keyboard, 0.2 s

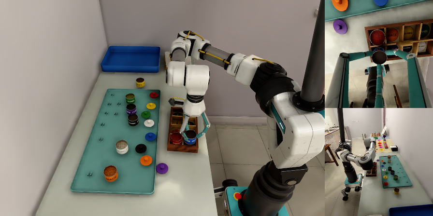R 119 678 585, 1 100 2, 67 -2 74, 41, tips 0 -25 199, 24 14 199, -24 15 199. Base. Camera 753, 0 67 74, 100 0 0

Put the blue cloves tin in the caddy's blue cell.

> f11 x15
